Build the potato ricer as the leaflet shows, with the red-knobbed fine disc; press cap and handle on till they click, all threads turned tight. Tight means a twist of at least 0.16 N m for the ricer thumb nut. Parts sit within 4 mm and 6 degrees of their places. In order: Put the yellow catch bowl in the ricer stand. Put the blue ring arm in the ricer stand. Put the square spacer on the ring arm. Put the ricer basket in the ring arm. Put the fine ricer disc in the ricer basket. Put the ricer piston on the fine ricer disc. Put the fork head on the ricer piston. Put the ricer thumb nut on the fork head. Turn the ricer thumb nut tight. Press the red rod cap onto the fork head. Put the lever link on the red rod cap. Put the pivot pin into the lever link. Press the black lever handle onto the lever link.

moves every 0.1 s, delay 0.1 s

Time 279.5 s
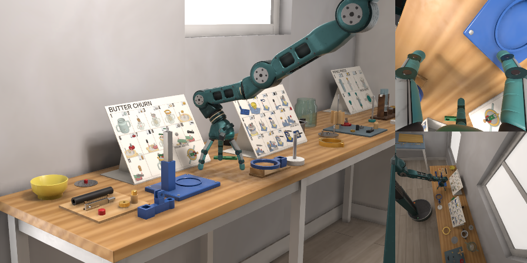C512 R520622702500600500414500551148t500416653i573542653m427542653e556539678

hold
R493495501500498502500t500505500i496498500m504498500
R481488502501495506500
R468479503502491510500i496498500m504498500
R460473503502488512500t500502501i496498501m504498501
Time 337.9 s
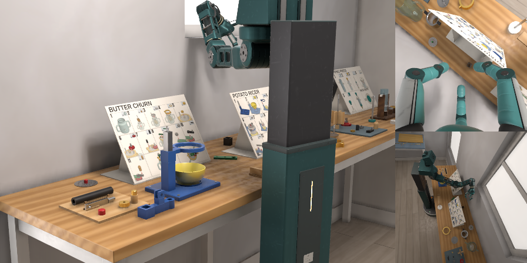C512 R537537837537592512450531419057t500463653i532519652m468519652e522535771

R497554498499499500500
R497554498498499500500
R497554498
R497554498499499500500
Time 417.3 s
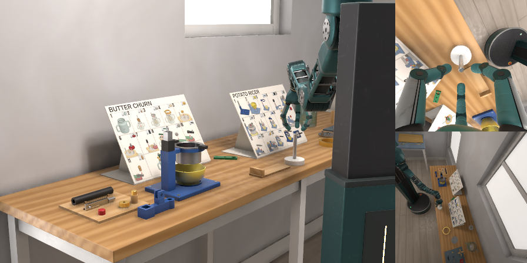C512 R597599756500600499472499404046t500469653i527516653m473516653e596558676

R499511499
R498523499
R498531499
R498530500
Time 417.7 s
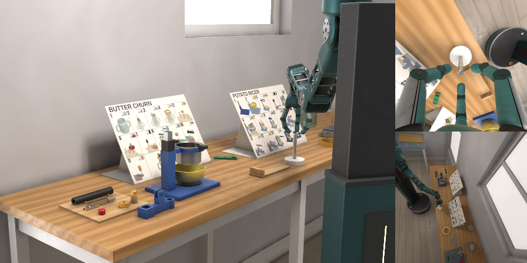C512 R597605756500600500472500404046t500469653i527516653m473516653e596560674

R498528499
R498524499501500500500
R499514499
hold
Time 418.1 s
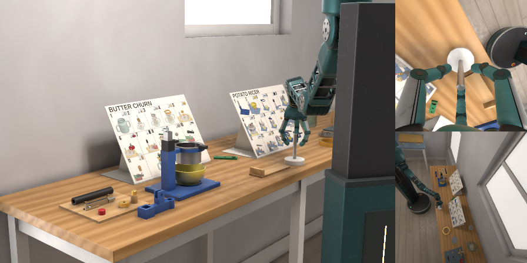C512 R596616756500600500472500404046t500469653i527516653m473516653e596562673

hold
Rt500503500i497498500m502499500
Rt500505500i495497500m504497500
Rt500505500
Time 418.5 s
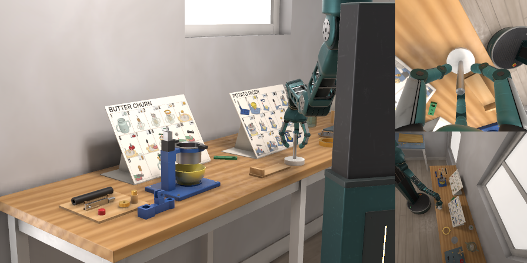C512 R596616756500600500472500404041t500472653i525514653m474515653e596562673

Rt500505500i495497500m504497500
Rt500505500i495497500m504497500
Rt500505500i495497500m504497500
Rt500505500i495497500m504497500
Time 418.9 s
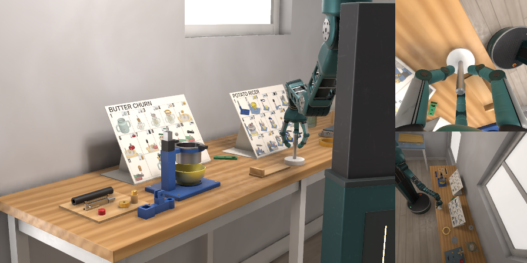C512 R596616756500600500472500404029t500478653i519511653m479512653e596562673

Rt500505500i495497500m505497500
Rt500505500i495497500m505497500
Rt500505500i495497500m505497500
Rt500505500i495497500m505497500
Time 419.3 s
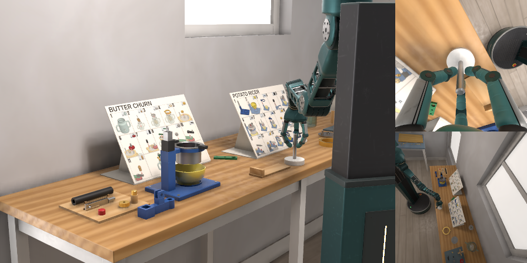C512 R596616756500600500472500404016t500484653i514508653m485509653e596562673

Rt500500499i495497500m505497500
Rt500499500i499499500m505497500
Ri499500499m505497500
Rt500501500i496498498m502499499
Rt500507496i489494494m508495494
